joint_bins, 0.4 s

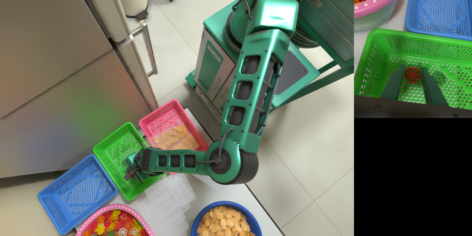R joints -43 96 -45 85 -20 -25 -129, 963 74 52, 54 2 -84, 3 -100 0, 38. Camera 709 133 1088, -11 -15 -98, -81 58 0

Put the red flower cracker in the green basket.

132 137 131 116 134 130 132 69
